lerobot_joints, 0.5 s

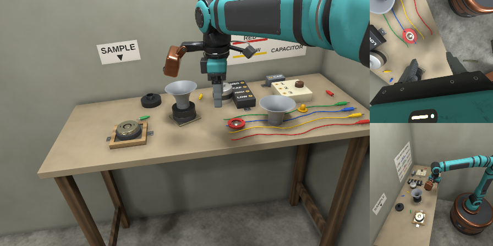R joints -7 0 99 0 82 -60, 649 75 155, 0 1 -100, -92 39 1, 72. Camera 9 295 514, 83 -14 -55, -24 -96 -11
{"j1.pos": -7.1, "j2.pos": -0.4, "j3.pos": 98.6, "j4.pos": 0.4, "j5.pos": 81.8, "j6.pos": -59.8, "grip.pos": 65}

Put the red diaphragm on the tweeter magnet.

{"j1.pos": -0.1, "j2.pos": 5.2, "j3.pos": 102.3, "j4.pos": 0.1, "j5.pos": 72.3, "j6.pos": -112.3, "grip.pos": 65}
